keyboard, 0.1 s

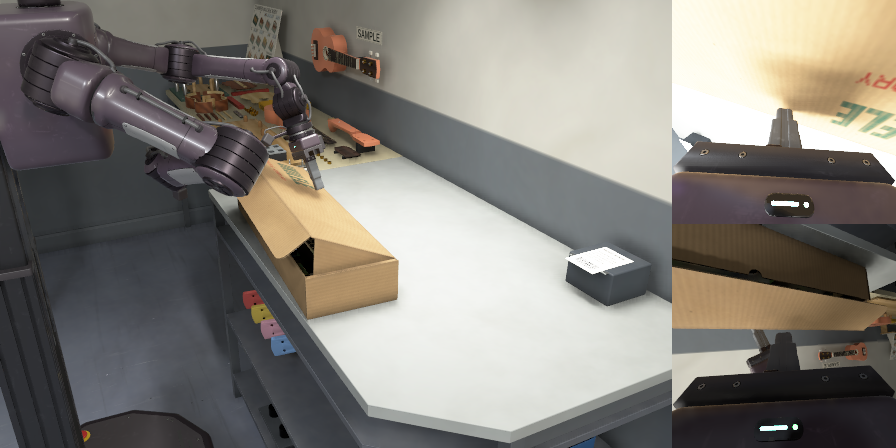R -230 478 1336, 54 54 64, -77 1 64, 0. L -55 535 1414, 31 92 -24, -34 34 88, 0. Base. Camera 683, -1 41 91, 100 2 0

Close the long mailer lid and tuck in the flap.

R> a1 f3 s1 i1 l1
